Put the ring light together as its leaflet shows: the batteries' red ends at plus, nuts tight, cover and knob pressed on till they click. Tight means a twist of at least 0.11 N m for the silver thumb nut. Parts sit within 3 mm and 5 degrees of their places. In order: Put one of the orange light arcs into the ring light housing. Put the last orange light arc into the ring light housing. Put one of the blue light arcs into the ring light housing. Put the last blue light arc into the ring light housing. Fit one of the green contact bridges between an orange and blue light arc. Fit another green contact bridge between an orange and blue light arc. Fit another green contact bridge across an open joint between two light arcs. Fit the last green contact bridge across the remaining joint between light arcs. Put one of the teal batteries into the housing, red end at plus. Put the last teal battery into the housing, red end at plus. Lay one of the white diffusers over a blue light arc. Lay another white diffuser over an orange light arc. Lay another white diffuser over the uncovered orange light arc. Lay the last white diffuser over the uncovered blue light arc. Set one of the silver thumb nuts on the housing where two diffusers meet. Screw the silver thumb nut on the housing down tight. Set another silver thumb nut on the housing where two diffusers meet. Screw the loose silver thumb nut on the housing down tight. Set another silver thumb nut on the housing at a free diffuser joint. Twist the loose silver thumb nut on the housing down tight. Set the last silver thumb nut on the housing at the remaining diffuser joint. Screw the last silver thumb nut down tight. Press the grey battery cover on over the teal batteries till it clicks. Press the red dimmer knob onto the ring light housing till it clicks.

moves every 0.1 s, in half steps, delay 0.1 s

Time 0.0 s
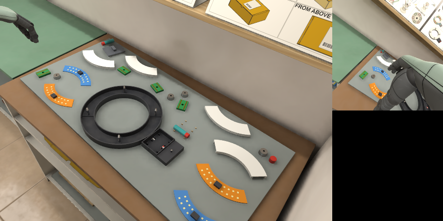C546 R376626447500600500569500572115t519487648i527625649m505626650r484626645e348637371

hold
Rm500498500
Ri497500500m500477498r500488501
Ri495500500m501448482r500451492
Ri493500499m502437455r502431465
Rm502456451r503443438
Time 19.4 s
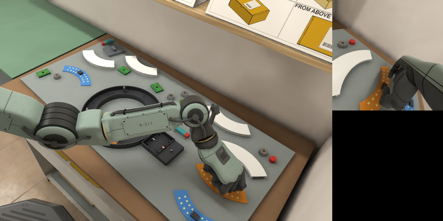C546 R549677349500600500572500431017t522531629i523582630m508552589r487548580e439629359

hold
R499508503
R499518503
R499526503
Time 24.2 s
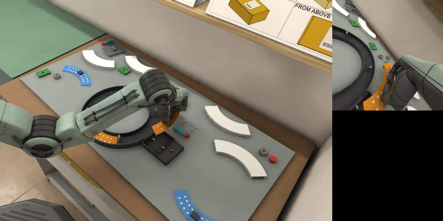C546 R511667408511599496533500594007t523537628i524573630m508554575r486551568e423646366

R465500554502448499500
R465502554502448499500
R465500554500448500500
R465498554500446500500
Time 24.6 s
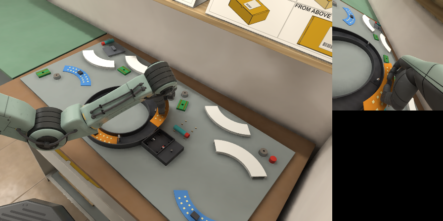C546 R504667421513599501493500600007t523537628i524573630m508554575r486551568e426642371

R464500552501448497500
R467500553501448497500
R467500553502448499500
R466498551502450499500
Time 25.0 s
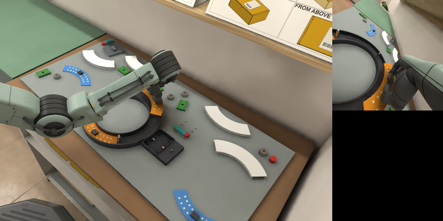C546 R496667433514599507454500589007t523537628i524573630m508554575r486551568e430636378

R468500546502454499500
R476502537502462499500
R483506528502472499500
R489512517500484500500
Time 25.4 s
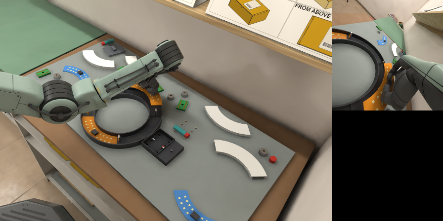C546 R491668441512599512431500572007t523537628i524573630m508554575r486551568e431631383

R494516507
R498512501
R500506500
hold
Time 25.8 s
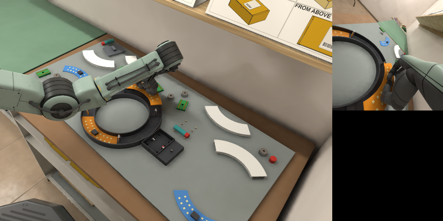C546 R490671443512599512428500569007t523537628i524573630m508554575r486551568e431630385

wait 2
R499500498
hold
R500500500
hold
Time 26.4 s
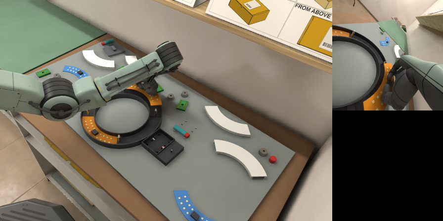C546 R490671443512599512428500569007t523537628i524573630m508554575r486551568e431630385

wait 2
R499508498
R499516498501500502500
R499518498
R499516498
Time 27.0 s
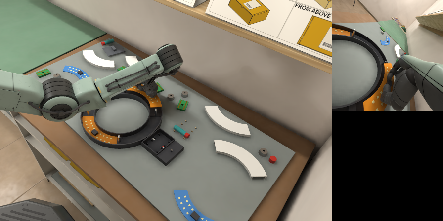C546 R490674442511599512428499569007t523537628i524573630m508554575r486551568e431631385

R499514498
R499510498
R499506498
R497506499
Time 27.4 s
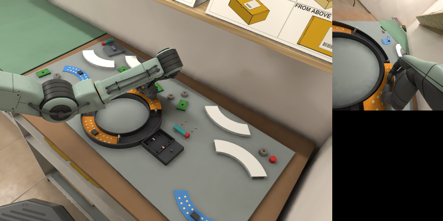C546 R490676442511599512428499569007t523537628i524573630m508554575r486551568e431632384

R497506499
R500508500
R503510501496502506500
R503512501491502510500
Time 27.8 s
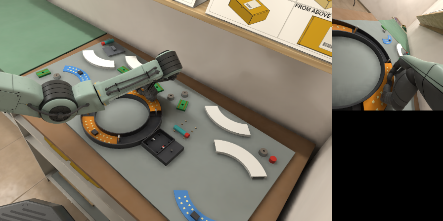C546 R489678442509599511428499570007t523537628i524573630m508554575r486551568e431631385

R501512504489500511500
R501512502489500511500
R501510502490500508500
R501508502491500505500
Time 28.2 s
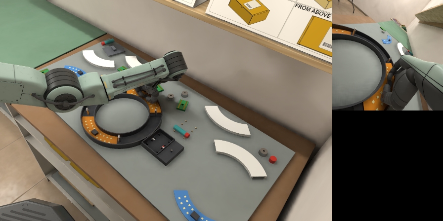C546 R489681442501600503428499570007t523537628i524573630m508554575r486551568e436622388

R500504500495500504500
R500502500497500503500
hold
R501498502
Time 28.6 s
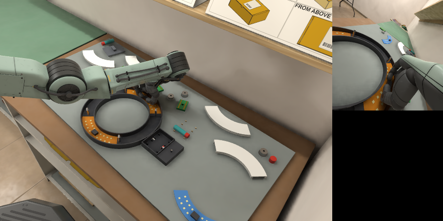C546 R490682442499600500428499570007t523537628i524573630m508554575r486551568e438617389

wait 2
Rt500506498i501493496
Rt500502500i500497499
Rt500499500i500501500
hold
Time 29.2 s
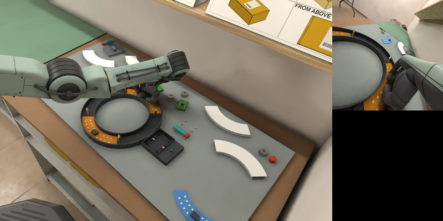C546 R490682442499600500429499570008t522536629i524573631m508554575r486551568e438617390

Ri500501500
Rt500499500i500501500
Rt500496500i500503500
Rt500493501i499508499m500499504r500499503
Rt500496500i499506500m500498508r500498507
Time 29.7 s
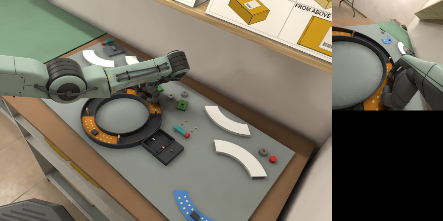C546 R489682442499600500429499570015t522531629i524578631m508554576r486551568e438617389

Rt500500499i499503500m500498509r500497508
R500498500t500502499m500500507r500499506
R500490500m500501506r500499505
R500478500
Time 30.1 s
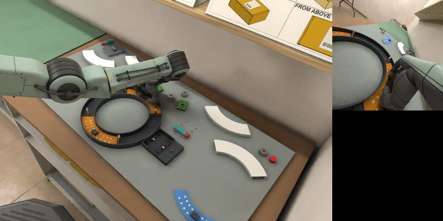C546 R490681442499600500429499570016t522531628i523581631m508552587r486549577e438617389

R500458496500502500500
R505444490500508500500m500500501
R514454475500522500500
R522474457500536500500
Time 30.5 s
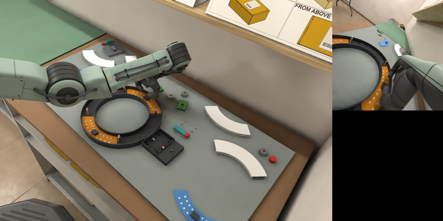C546 R491671439499600500435500576016t522532628i523581631m508553589r486548579e437621387

R531488446501544502500
R535496440501550502500
R535502435500554500500
R533502434500554500500
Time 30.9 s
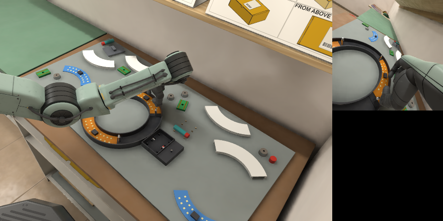C546 R498670426499600501467499594016t522532628i523581631m508553589r486548579e434632375

R533500436500552500500
R535500435500552500500
R532502432497552499500
R532500432497552499500
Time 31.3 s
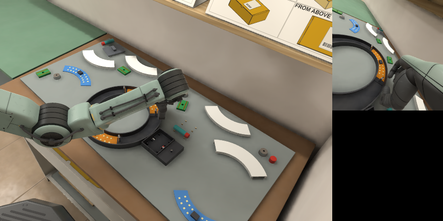C546 R506670411499600501508499600016t522532628i523581631m508553589r486548579e429640366

R530500433499552498500
R529500431500552500500
R529500431500552500500
R528500432499552498500
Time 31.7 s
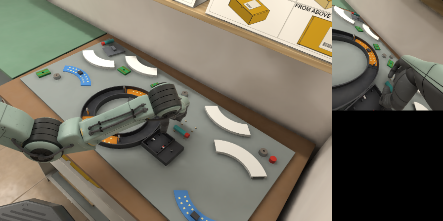C546 R513670396499600501547499588016t522532628i523581631m508553589r486548579e425646359

R525502431497552499500
R524500429497552499500
R522500429497552499500
R521500430497552499500
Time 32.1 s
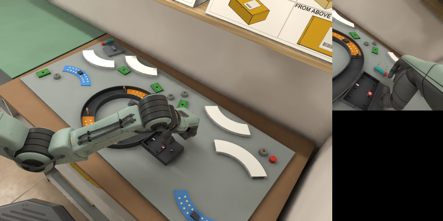C546 R519670380500600501578500562016t522532628i523581631m508553589r486548579e421650354

R519502431498552501500
R518500429498552501500
R518500429497552499500
R517500432497552499500
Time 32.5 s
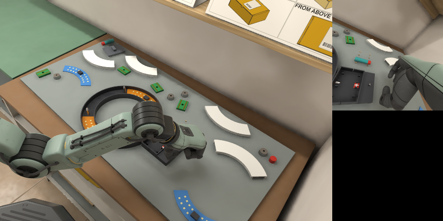C546 R523670364500600501597500526016t522532628i523581631m508553589r486548579e418652352

R514500430498552501500
R514500430498552501500
R512502431497552499500
R513502433497552499500
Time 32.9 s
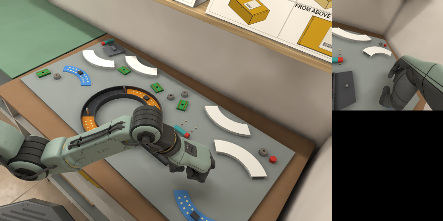C546 R526670348500600501599500485016t522532628i523581631m508553589r486548579e419652350

R511500434498554501500
R511500434496554501500
R510500436496550501500
R508502441498546501500
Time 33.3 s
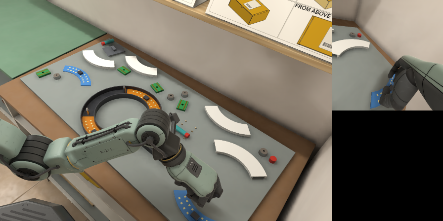C546 R529670333500600501585500447016t522532628i523581631m508553589r486548579e422649349

R508510452498538501500
R504520466498526501500
R503526484498514501500
R502526495498506501500
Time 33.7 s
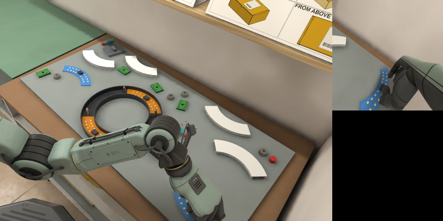C546 R530674325500600501571500430016t522532628i523581631m508553589r486548579e424646348

R500520500
R498510501
R500504500
hold
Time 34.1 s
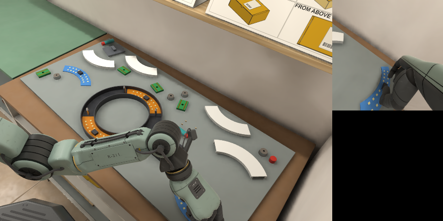C546 R530677325500600500571500429016t522532628i523581631m508553589r486548579e424647348

hold
hold
R498508501
R497518499
R497526499
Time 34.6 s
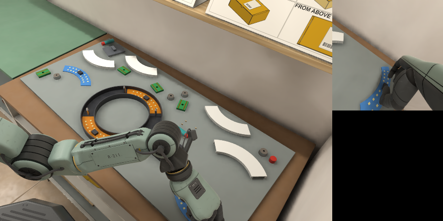C546 R530678325500600500571500430016t522532628i523581631m508553589r486548579e423648348

R497530499
R498524501
R500512500
hold
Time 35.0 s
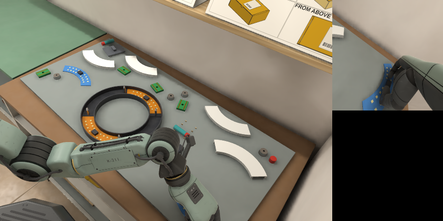C546 R529684325500600500571500430016t522532628i523581631m508553589r486548579e422649348

R500500500
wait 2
Rt500503500i501496500
Rt500504500i501495500
Rt500504500i501495500
Ri500495500
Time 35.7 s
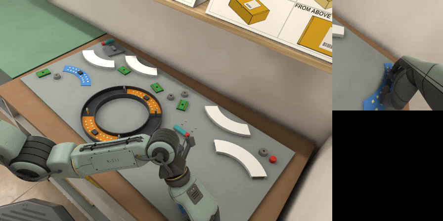C546 R529684325500600500571500430011t522534628i524577631m508553589r486548579e422649348

Rt500502500i500495500
Rt500498500i500498500
Rt500501499i500498498m500500499
Rt501505498i501495497m500500496r500500497
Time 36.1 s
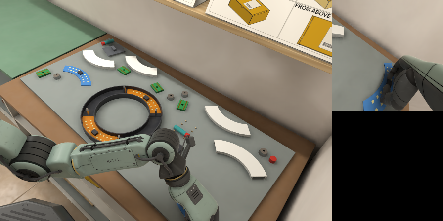C546 R529684325500600500571500430009t522535628i524574631m508553589r486548579e422649348

Rt501509497i502492496r500500496
Ri501493497m500500496
R500494500t500509497i501491497m500500496r500500497
R500486500m500500496r500500497
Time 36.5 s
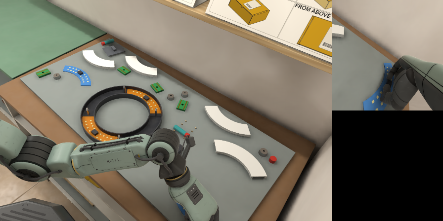C546 R529683325500600500571500430007t523537628i524573630m508553583r486548575e422649348

R499466503m500500496r500501497
R496442506500498500500t501510496i502491495m500500496r500501497
R492434514502492499500
R486446525502484499500m500500497r500501497
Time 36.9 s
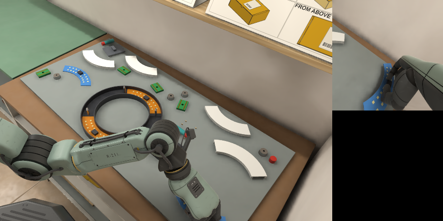C546 R529673326501600501573500432006t522537628i524572631m508553578r486549571e423647348

R483466530502480499500
R483486530502482499500m500501498r500501498
R489496521502486499500
R494500513r500502499
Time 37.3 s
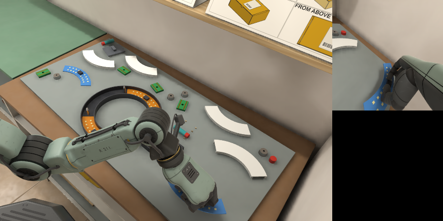C546 R525668333502600501581500442007t522537628i524572631m508554576r486550568e421650349

R498502505501496502500
R498500501
hold
hold
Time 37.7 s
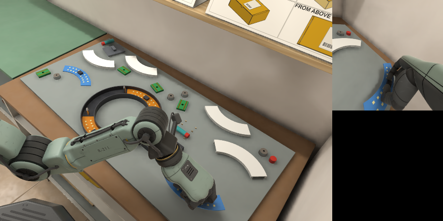C546 R525668333501600502582500443007t522537628i524572631m508554576r486552568e421650349

R500500500
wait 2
R500500500e494492500
Re492484501
Re487482501
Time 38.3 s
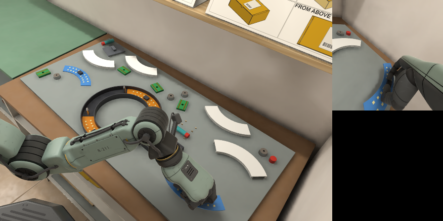C546 R525668333501600502582500443007t522537628i524572631m508554576r486552568e420648349

R498502501e487482501
Re487478501
Re485474501
Re485472501
